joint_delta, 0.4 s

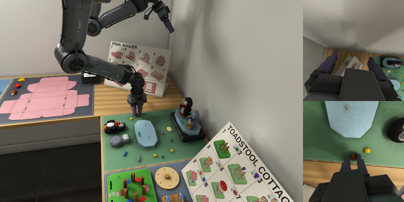R joints -23 -4 -31 80 29 -59 72, 188 -60 800, 0 0 -100, -93 -36 0, 23. L joints -18 0 0 139 4 -87 -4, 410 252 1180, 56 0 -83, 0 -100 0, 94. Torso joints 683. Base. Camera 107 -920 1514, 15 79 -59, 99 -15 5

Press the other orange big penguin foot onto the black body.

R502499500495497503499477 L500499501500500500499500
